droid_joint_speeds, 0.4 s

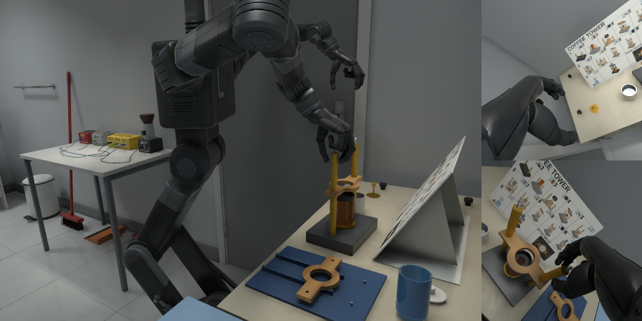R joints 110 39 -124 131 49 -70 107, 401 -136 259, 0 0 -100, 100 -6 0, 23, tips 15 28 125, 24 66 126, 6 66 125, -10 40 62, -22 40 56. L joints -30 118 37 115 96 -50 28, 449 288 418, 0 0 -100, -95 30 0, 70, tips 15 -4 124, 24 -89 126, 6 -90 126, -10 -40 66, -22 -39 59. Torso joints 375. Base. Camera 370 -1037 503, -23 94 -27, 97 23 -5

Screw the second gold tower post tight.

[0.34, 0.23, -0.45, -0.21, 0.42, 1.36, -1.80, 0.76, 0.000, 0.000, 0.000, 0.000, 0.000, 0.000, 0.000, 0.000, 0.000, 0.000, 0.000, 0.002, 0.002, 0.000, 0.006, 0.00, 0.00, 0.00, 0.00, 0.00, 0.00, 0.00, 0.27, 0.000, 0.000, 0.000, 0.000, 0.000, 0.000, 0.000, 0.000, 0.000, 0.000, 0.000, 0.000, 0.000, 0.000, 0.000, -0.001, 0.000, 0.000, 0.000]
